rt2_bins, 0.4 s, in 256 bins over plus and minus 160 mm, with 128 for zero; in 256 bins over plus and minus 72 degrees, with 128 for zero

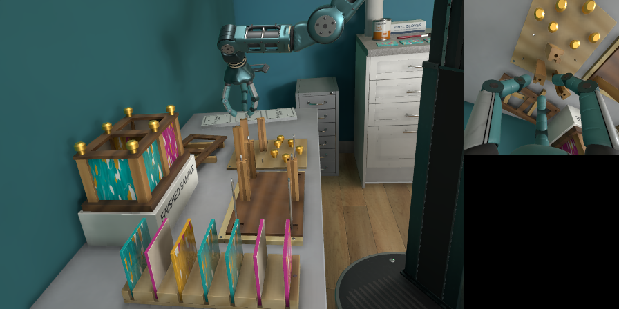R 432 -344 153, 0 1 -100, 55 84 1, 41, tips 0 -29 152, 25 15 153, -25 14 153. Base. Camera 853 766 525, -29 -87 -40, -93 36 -11

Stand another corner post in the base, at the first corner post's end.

0 128 127 122 128 128 126 184 128 128 128 128 128 128 128 128 128 128 128 128
